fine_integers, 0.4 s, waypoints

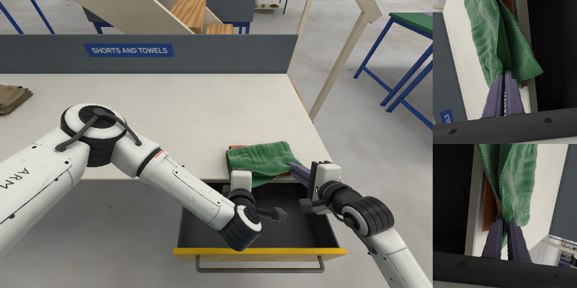R 473 -254 856, 81 15 -57, 58 0 82, 9. L 450 -80 860, 80 -14 -58, -58 0 -81, 3. Base. Head 0 49. Camera 147 0 1356, 65 0 -76, 0 -100 0
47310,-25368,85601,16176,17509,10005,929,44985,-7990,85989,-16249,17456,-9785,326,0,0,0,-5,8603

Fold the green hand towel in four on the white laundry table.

47682,-25339,86592,17861,18918,8481,7411,45430,-7947,86745,-17874,18840,-8261,6928,13,0,1,-6,8607
